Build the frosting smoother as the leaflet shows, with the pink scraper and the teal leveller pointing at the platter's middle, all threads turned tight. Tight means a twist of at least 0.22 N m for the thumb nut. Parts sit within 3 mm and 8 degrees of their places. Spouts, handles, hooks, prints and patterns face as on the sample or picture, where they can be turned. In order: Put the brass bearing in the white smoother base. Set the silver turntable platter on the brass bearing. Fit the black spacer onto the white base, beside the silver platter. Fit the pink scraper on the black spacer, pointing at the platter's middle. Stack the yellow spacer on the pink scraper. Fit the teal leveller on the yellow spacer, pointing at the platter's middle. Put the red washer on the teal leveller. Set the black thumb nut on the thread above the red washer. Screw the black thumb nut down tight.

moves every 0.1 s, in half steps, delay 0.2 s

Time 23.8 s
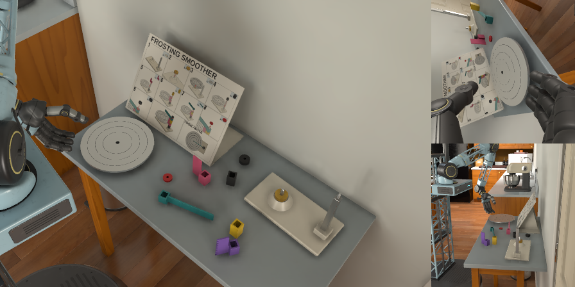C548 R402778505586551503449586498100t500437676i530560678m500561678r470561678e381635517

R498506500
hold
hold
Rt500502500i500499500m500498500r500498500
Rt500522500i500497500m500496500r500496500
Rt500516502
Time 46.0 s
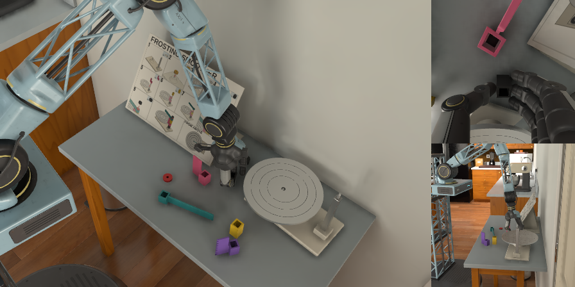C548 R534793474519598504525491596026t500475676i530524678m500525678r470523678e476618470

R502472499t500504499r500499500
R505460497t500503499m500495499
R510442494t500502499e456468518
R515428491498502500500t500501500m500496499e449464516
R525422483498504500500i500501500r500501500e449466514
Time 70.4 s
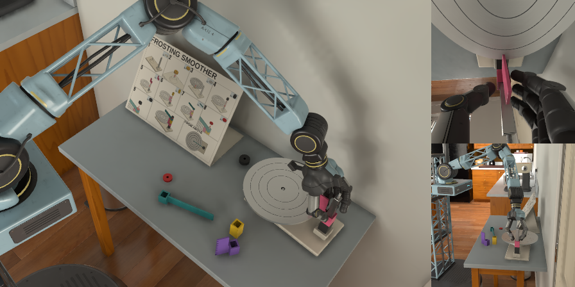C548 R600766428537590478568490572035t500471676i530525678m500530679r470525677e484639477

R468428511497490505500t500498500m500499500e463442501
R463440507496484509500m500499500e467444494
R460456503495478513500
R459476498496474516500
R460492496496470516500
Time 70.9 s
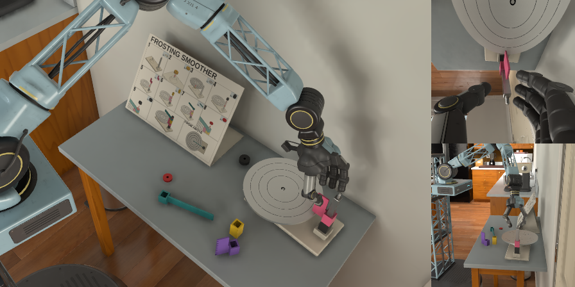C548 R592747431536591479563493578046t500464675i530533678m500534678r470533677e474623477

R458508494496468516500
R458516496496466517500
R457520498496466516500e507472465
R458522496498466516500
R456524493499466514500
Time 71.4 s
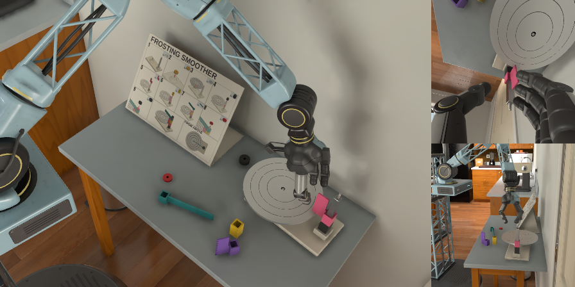C548 R580746430528595484538504592046t500464675i530533678m500534678r470533677e472613470

R456526493499466514500
R458524496501466515500
R458524494501466515500
R458524494501466513500e513482456
R456526495501466513500e513486458
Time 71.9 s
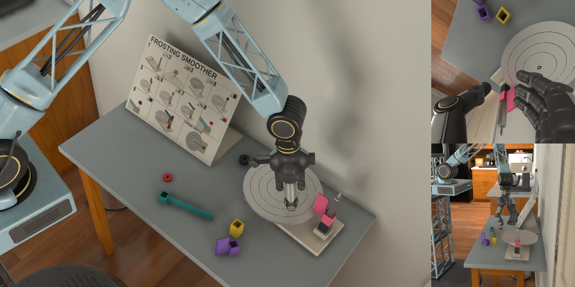C548 R568753429519598490506509599046t500464675i530533678m500534678r470533677e474607460

R456526495503466513500e512494470
R456526495503464513500e511500482
R458526496503464511500
R458526494503466511500
R456526493503466511500
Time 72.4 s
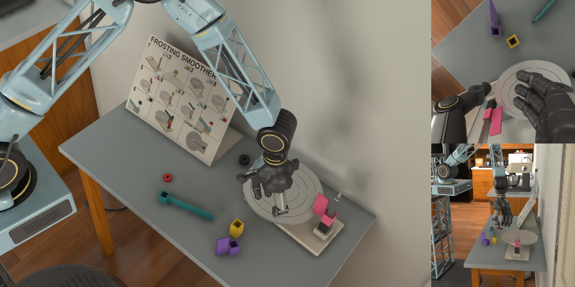C548 R557760428510599496472506596046t500464675i530533678m500534678r470533677e477604452

R458528496505464512500
R458530496506464510500
R458532494506466510500e517510480
R462534497506470510500e520514486
R465538500506474508500e523516481
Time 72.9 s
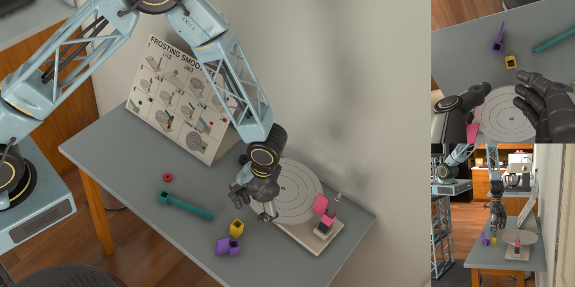C548 R545768427501600502442499581046t500464675i530533678m500534678r470533677e481603443

R474534496505480505500e522514477
R481528495503484503500
R488520499501490502500
R494514501501496502500
R500508500
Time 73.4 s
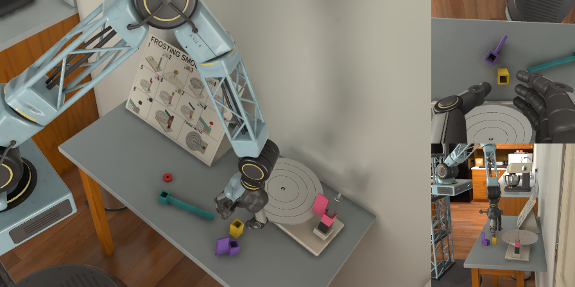C548 R537776426494600505425492566046t500464675i530533678m500534678r470533677e486607438

hold
hold
R500498500
hold
hold
R500508500
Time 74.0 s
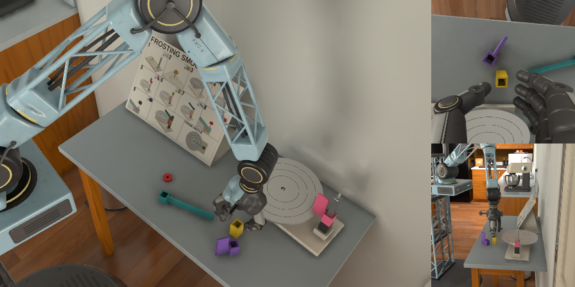C548 R536778426493600506424491565046t500464675i530533678m500534678r470533677e487609437

R500518500500498500500
R502532500
R502540500
R500538502
R500530500
R500520500
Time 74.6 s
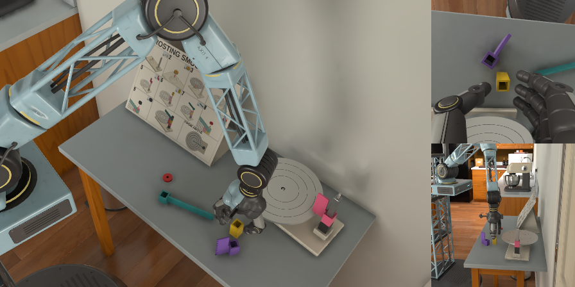C548 R536785426493600506424491564046t500464675i530533678m500534678r470533677e491613437

R500512500
hold
hold
hold
Rt500503500i500497500m500497500r500498500
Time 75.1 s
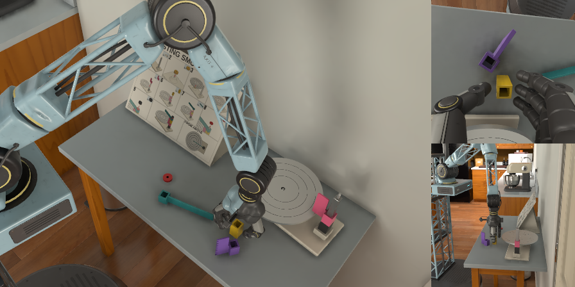C548 R536790426493600506424491564046t500464675i530533678m500534678r470533677e494617437

Rt500506500i500494500m500493500r500494500
Rt500509500i500490500m500490500r500491500
Rt500504500i500498500m500498500r500498500
Rt500505499i500498500m500498500r500498500
Rt500500501i500499500m500499500
Rt500503500i500496500m500495500r500496500
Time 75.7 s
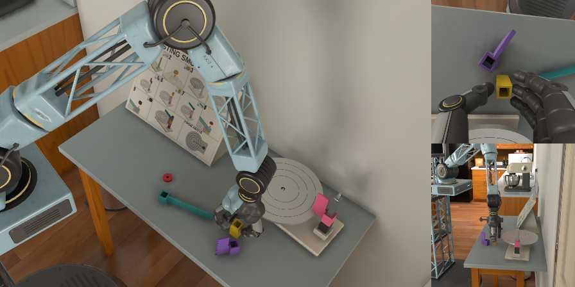C548 R536790426493600506424491564033t500471675i530527678m500527678r470527678e494617437

Rt500503501i500496500m500495500
Rt500505500i500496500m500496500
Rt500501500i500500501m500499500r500501500
Rt500506498i500498500m500497499r500498500
Rt500511496i500496498m500493498r500496499
R500498500i500495498
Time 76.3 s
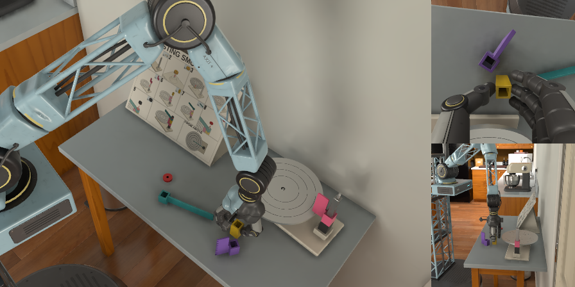C548 R536790426493600506424491564027t500474676i530523678m500524678r470525678e494617437

R500492500t500510497i500495499m500491498r500495499
R500478500t500507498m500490497e489482495
R502464500500498500500r500498500
R508448500500494500500t500505499m500491498
R515436499500490500500t500503499i500501500m500492498r500501500
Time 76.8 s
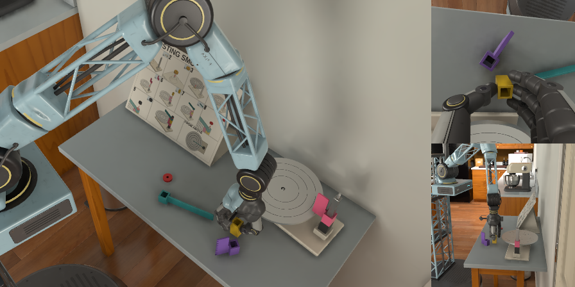C548 R537787426493600506423491564024t500478675i530518677m500525679r470519676e493615437

R523426499500486498500e461462523
R529422499499480498500t500502500i500502501m500493498r500502501e462468530
R538426503498474500500t500501500e467480533
R547434501498470500500r500502501e476490529
R551444500500468500500i500501500e486500530
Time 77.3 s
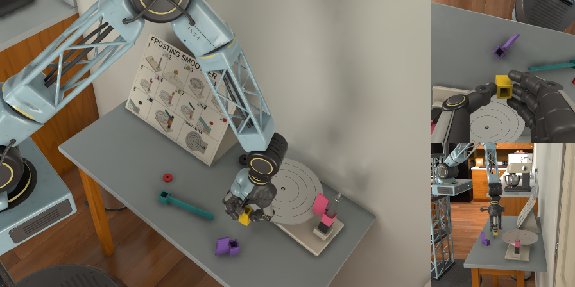C548 R542768426494600505415492553025t500476675i530519677m500525679r470520677e484605440

R553452501500466500500i500501500e496506524
R555458503498464500500m500495499e500512525
R555460501499464498500r500501500e501514521
R555458501500462498500t500502499e503516521
R555458501500462500500e508514510
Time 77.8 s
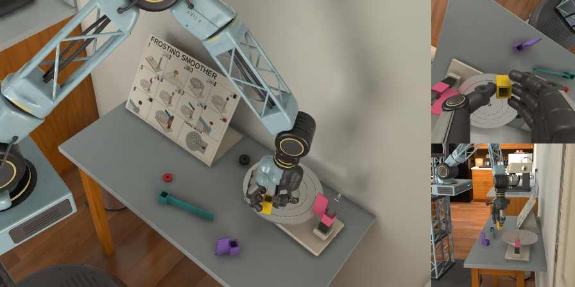C548 R556754426493600502403493524025t500475676i530520678m500524679r470521678e480605447

R557460502500464500500e509516506
R558458500500464498500e508518510
R555458501500464498500t500504499m500494498r500499500e509520515
R555458503498464500500e511522513
R555460501498464500500e516520502
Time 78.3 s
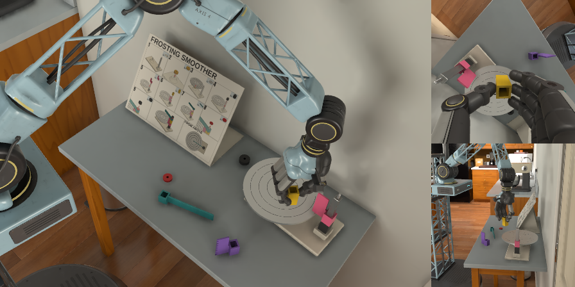C548 R571742426493600500401493489026t500475676i530520678m500524679r470522678e482610451

R555458501500464500500e516524502
R556458499500464500500e518526500
R555462503500464500500e521526497
R555470501500464500500e525532498
R553478501500464500500e530538495
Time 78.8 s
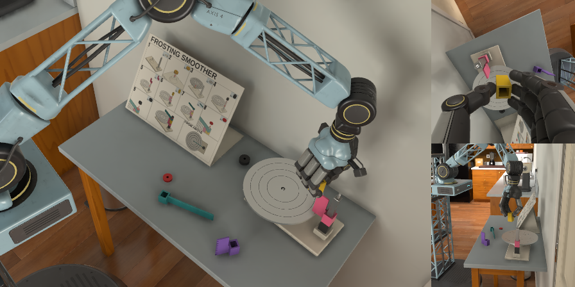C548 R586731427493600496410492457025t500475676i530520678m500523679r470521678e486616452

R549492502500466502500
R543504500500472500500
R533512500500478500500e521536497
R523516499500484500500e517536506
R514516503500490500500e511526507
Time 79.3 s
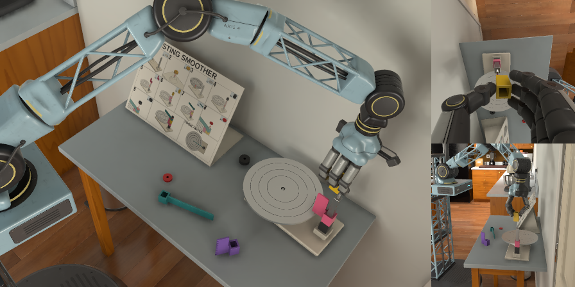C548 R600728427493600494427491432025t500475676i530520678m500523679r470521678e494625450

R506512499e505512503
R502506499
R500502500500500498500
hold
hold
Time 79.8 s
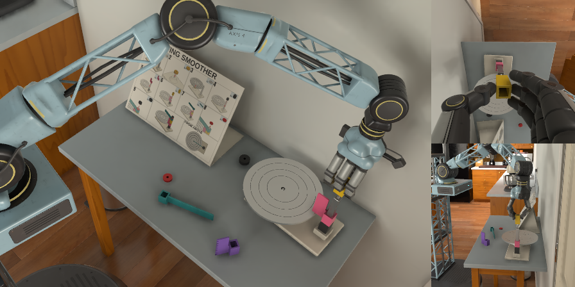C548 R602731427494600493432491427025t500475676i530520678m500523679r470521678e497631450

hold
R500500500
hold
R500502500
R502506499500500502500
R502514499499500504500
R502524499499500504500
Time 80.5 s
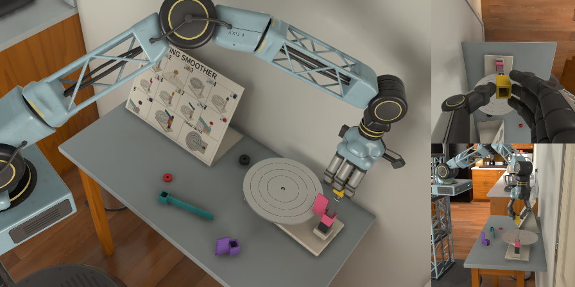C548 R602732427494600493432491427025t500475676i530520678m500523679r470521678e497631451

R502530500
R502536500500500502500
R500544500
R500552500
R498556500
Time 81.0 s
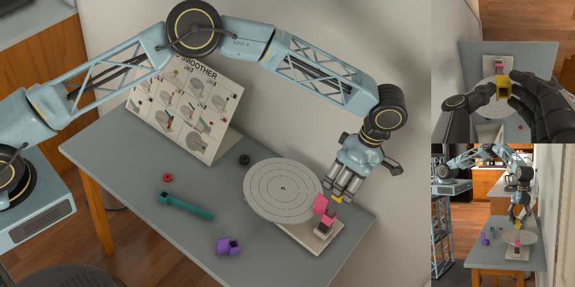C548 R603739427491599492432488427025t500475676i530520678m500523679r470521678e499637450

R498562500
R500560500
R500550500
R498534500
R500518500
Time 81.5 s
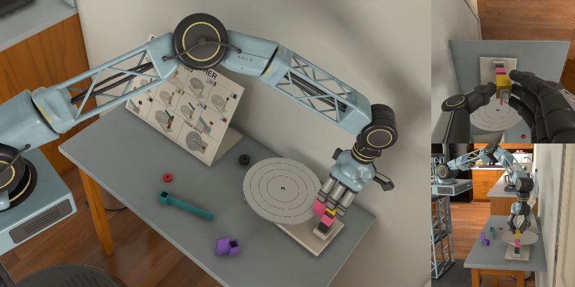C548 R603755427491599492432488427025t500475676i530520678m500524679r470521678e502645451

R500508500
hold
hold
hold
hold
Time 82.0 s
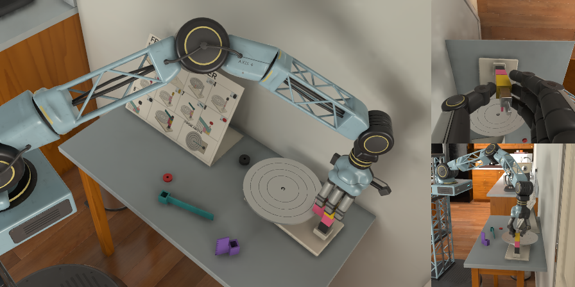C548 R603759427491599492432488427025t500475676i530520678m500523679r470521678e503647451

Rt500502500m500497499
R500498500t500499500m500499500
R500496500i500501500m500501500r500501500
R500494500m500501500
R498490500t500499500i500502500m500501500r500502500
R498482500t500498500i500502500m500501500r500502500
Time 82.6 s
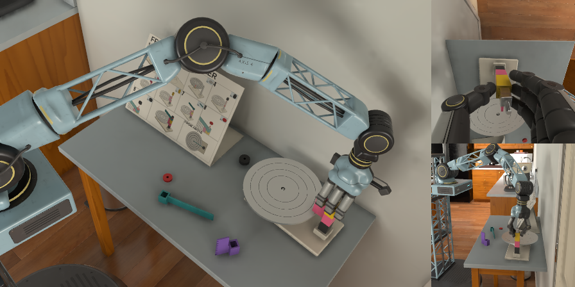C548 R603758427491599493432489427027t500474676i530520678m500524679r470521678e503647451

R494468501t500495500i500506500m500505500r500506500
R487456503t500492500i500510500m500508499r500509500
R474448506498498500500t500492500i500510500m500508499r500510500
R459450508498496500500
R444460511500494500500i500504500m500502500
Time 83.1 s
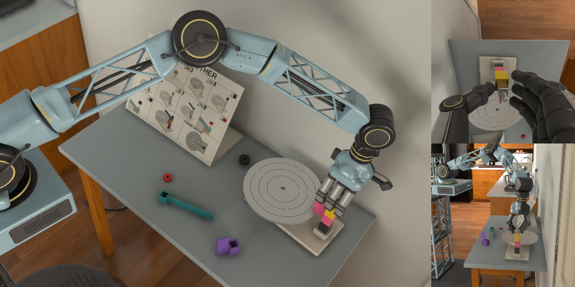C548 R602752427491599493432489427035t500470676i530526678m500529679r470526678e501642452

R431476514500494500500
R420498517500494500500e450440529
R411518519500492502500
R405530518500492502500
R403536517500492502500
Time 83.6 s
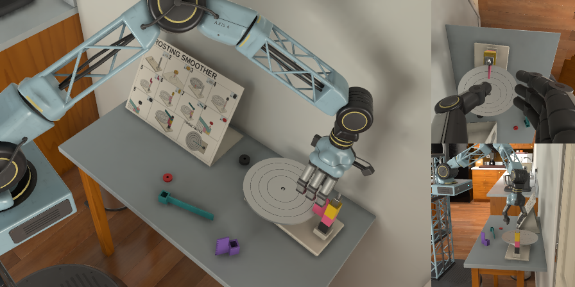C548 R586744430493599492436490424046t500464676i530533678m500534678r470533678e489626460

R403538519500492500500
R404538520498492500500
R404538520498492501500
R403538519500492502500
R403538517500492500500
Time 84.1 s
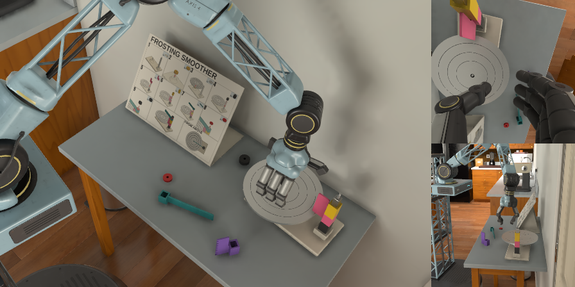C548 R560754435494599492442490419046t500464676i530533678m500533678r470533678e476615467

R405538518500492500500
R404538520500490502500
R405538520500490502500
R403538517500492500500
R403538517500492500500
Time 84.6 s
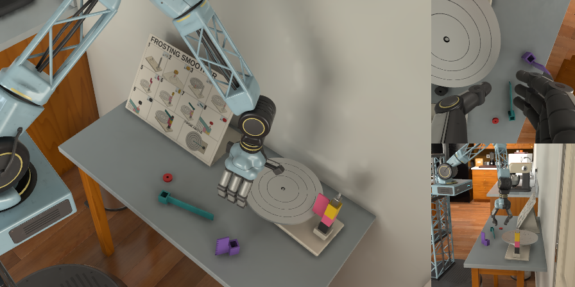C548 R534764440495599491449490415046t500464676i530533678m500533678r470533678e466609471

R403538517500492502500
R407538518500492502500e490490500
R415536518500494500500
R426534515500494500500
R442532510
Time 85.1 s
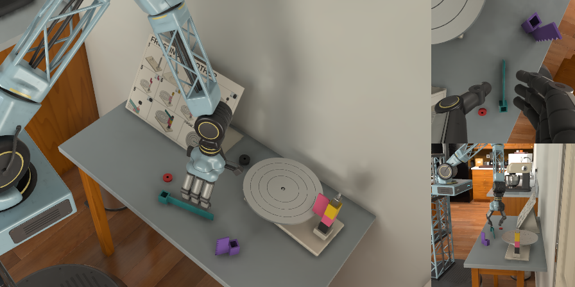C548 R508775445495599490456489411046t500464676i530533678m500533678r470533678e460605473

R455526507501496502500
R472518503
R487512501
R497506503500500500500
hold
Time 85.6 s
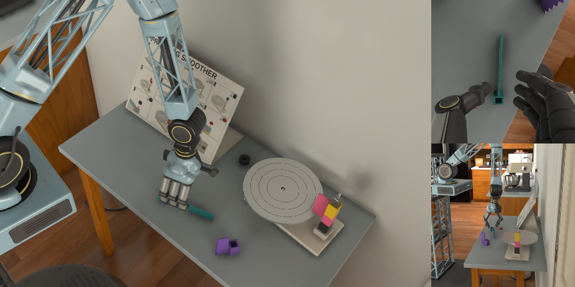C548 R494783448495599490459489409046t500464676i530533678m500533678r470533678e462605472

hold
hold
hold
R500508502t500504500i500497500m500496500r500497500
R500520502t500507500i500494500m500493500r500494500
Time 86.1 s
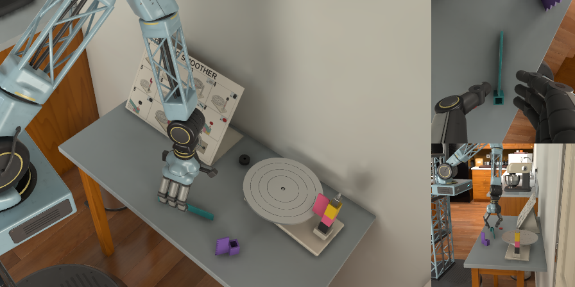C548 R493784448495599490459489409046t500464676i530533678m500533678r470533678e462606472

R501534504t500511500i500490500m500490500r500491500
R501542504t500512500i500489500m500489500r500489500
R501540502t500503499i500499500m500499500r500499500
R500534500t500509497i500496499m500495499r500496499
R500522500t500502500i500499500m500498500r500499500
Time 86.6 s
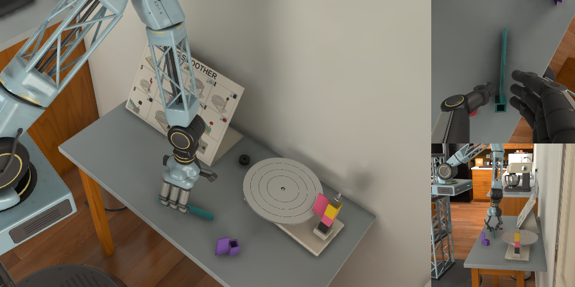C548 R493791449495599490459489409025t500475676i530523678m500523678r470524678e468611472

R500512500t500503500i500496500m500496500r500496500
R500504500i500497501r500497501
Rt500501500i500499500r500500501
Rt500508498i500497499m500495499r500497499
Rt500500501i500499500m500499500r500498500
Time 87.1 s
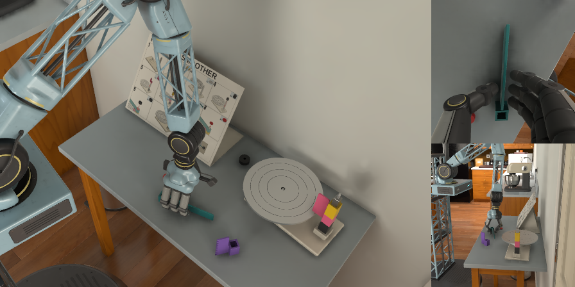C548 R494796449495599490459489409018t500478675i530521678m500520678r470521678e473615471

Rt500503499i500498499m500498499r500497499
Rt500496502i500500501m500502501r500499501
Rt500500501m500499501
Rt500503501i500497501m500497501r500496501
Ri500495500m500495500r500495500
Rt500505500i500494500m500494500r500494500
Rt500505500i500494500m500494500r500494500
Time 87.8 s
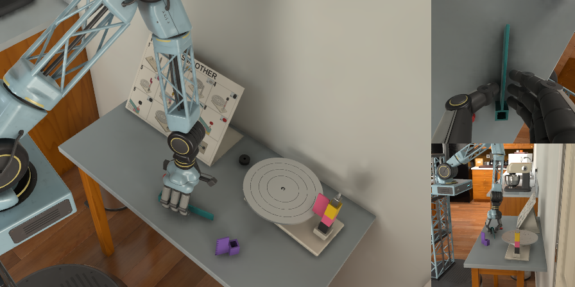C548 R494795449495599490459489409014t500481676i530519678m500518679r470519678e473615471

Rt500505500i500495500m500494500r500494500
Rt500505500i500494500m500494500r500494500
Rt500500499i500494500m500499500r500495500
Rt500508497i500496498m500495498r500496498
Rt500516492i500493496m500491495r500492496
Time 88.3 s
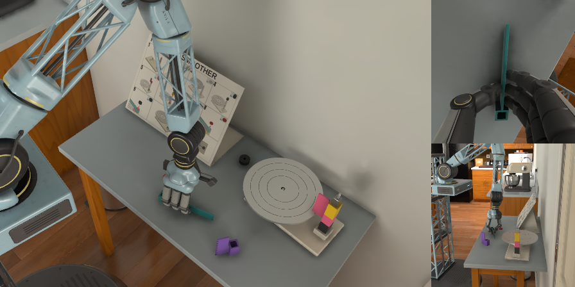C548 R494795449495599490459489409002t500486676i530512679m500511679r470511679e473615471

Rt500523489i500491495m500488495r500490495
R500494500m500489495r500490495
R500486498i500490496
R503478497500504500500m500488495r500489495
R507472496500508498500
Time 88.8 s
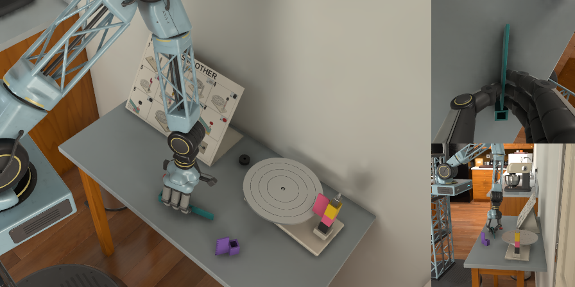C548 R494795449495599490459489409000t500487676i530510678m500510678r470510678e472614471

R514468495500514498500
R520464493500522498500
R526466494500528498500
R532470496499532496500
R536472497499536496500
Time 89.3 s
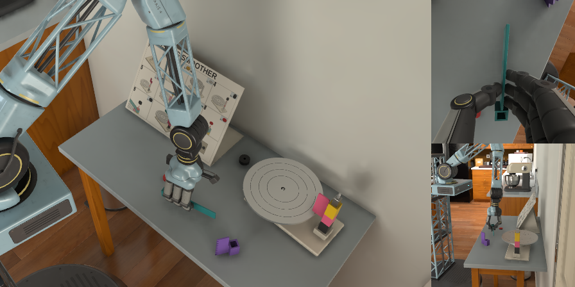C548 R496787448496600491450490414000t500487676i530510678m500510678r470510678e466609472

R536474495499538496500
R538476495501538496500
R540478496501538496500
R538476495501540496500
R538476495499538496500
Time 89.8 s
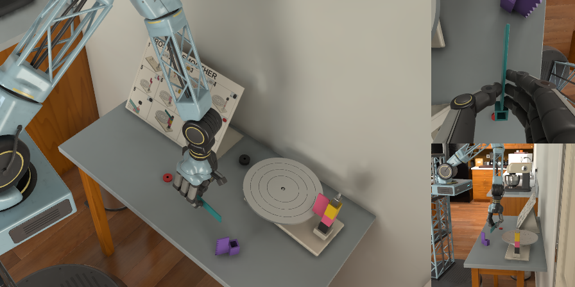C548 R506780447497600493424493435000t500487676i530510678m500510678r470510678e461608476

R538476495499538496500
R538478495501538496500
R538476495501538496500
R536476495501538496500
R538476497501538496500
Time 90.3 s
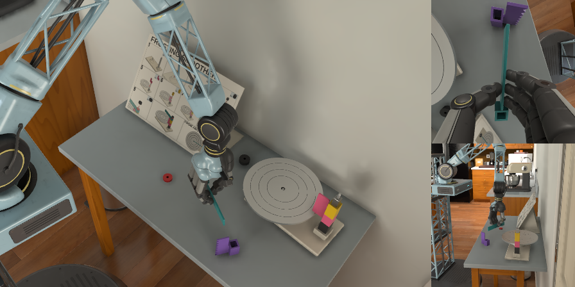C548 R516774446498600494406496467000t500487676i530510678m500510678r470510678e458610480

R538476495501538496500
R538476495503540497500
R538476495503540497500
R538476495500538498500
R538476495500538498500
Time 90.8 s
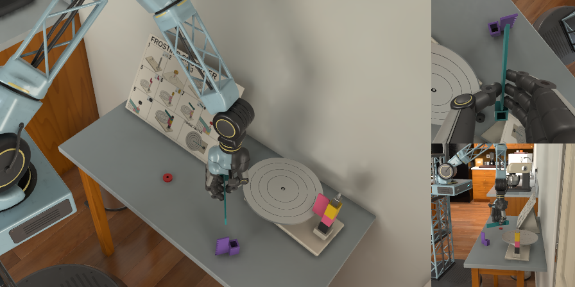C548 R526767444499600497400499503000t500487676i530510678m500510678r470510678e458612483

R538476495502538499500
R538476495503538497500
R538476495503538497500
R536476497502538499500
R538476495502538499500
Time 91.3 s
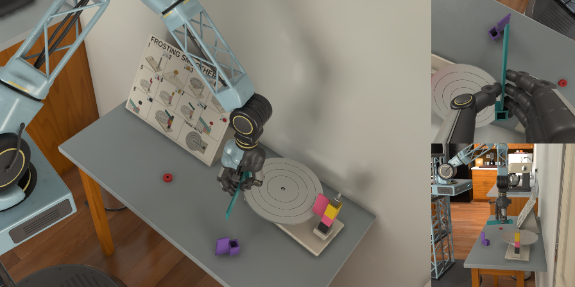C548 R537760443500600498408501538000t500487676i530510678m500510678r470510678e459616485

R538478495502538499500
R538476495502540499500
R538476495502540499500
R538476495502538499500
R536478495502538499500
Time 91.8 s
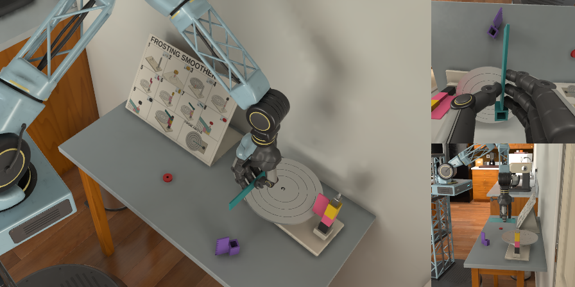C548 R547754442501600500428501569000t500487676i530510678m500510678r470510678e461619486

R538476495502538499500
R538476497502538499500
R538476495502538499500
R538476495504538499500
R538476495504538499500
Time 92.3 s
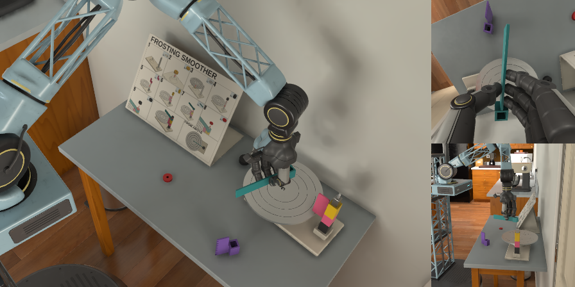C548 R557748441503600502457500590000t500487676i530510678m500510678r470510678e465623486

R538476495504538499500
R538476497502538499500
R536476495502538500500
R536476495504540501500
R538476495504540499500
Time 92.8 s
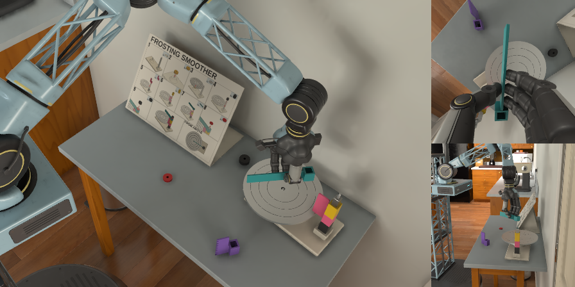C548 R568741440504600504492497600000t500487676i530510678m500510678r470510678e469627485

R538476495504538499500
R538478495504538499500
R538480495504538501500
R538482495504538501500
R536488497504538501500
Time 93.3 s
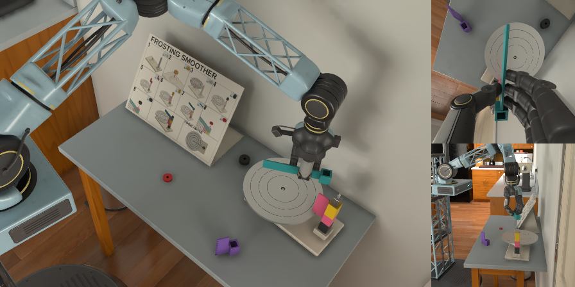C548 R578735438506600505528494596000t500487676i530510678m500510678r470510678e474631482

R536496495504536499500
R532506496504532499500
R526512496504528501500
R519516498504520501500
R515516499502514499500
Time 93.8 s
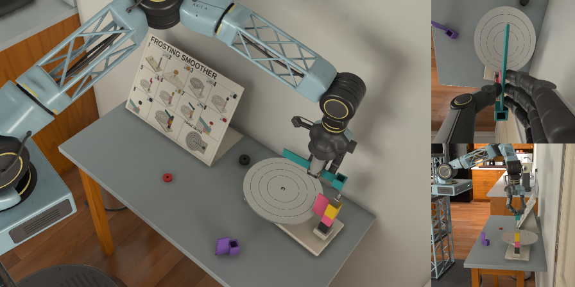C548 R588733437507600506559491580000t500487676i530510678m500510678r470510678e480636479

R507514498
R502510499500502500500
hold
hold
hold
